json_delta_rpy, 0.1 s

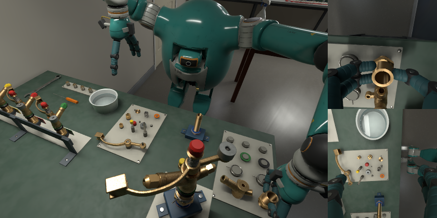R 418 -163 248, -1 0 -100, -100 -1 1, 126, tips 0 -75 146, 12 74 147, -12 74 147. L 614 389 41, 0 0 -100, 100 1 0, 24, tips 0 23 129, 12 -17 131, -12 -19 131. Base. Camera 881 174 537, -67 -27 -69, -39 92 2

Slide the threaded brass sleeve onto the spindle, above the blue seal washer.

{"left": {"position": {"x": -0.5, "y": -0.8, "z": 5.3}, "grip": 0.07, "thumb": {"thumb_x": 0.0, "thumb_y": 1.4, "thumb_z": 1.0}}}
